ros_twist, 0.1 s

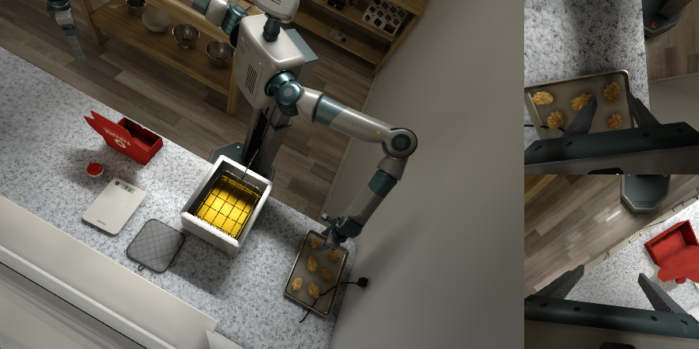R 704 -393 340, 0 0 -100, 14 99 0, 128. L 96 765 83, 0 0 -100, -85 -53 0, 69. Base. Camera 678 741 1214, -38 -30 -87, -85 49 20

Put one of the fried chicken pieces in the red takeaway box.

right_twist: {linear: {x: 0.002, y: -0.010, z: -0.004}, angular: {x: 0.00, y: 0.00, z: 0.00}}
right_gripper: {position: 0.128}
left_twist: {linear: {x: -0.002, y: 0.001, z: -0.008}, angular: {x: 0.00, y: 0.00, z: 0.00}}
left_gripper: {position: 0.069}
cmd_vel: {linear: {x: 0.000, y: 0.000}, angular: {z: 0.00}}
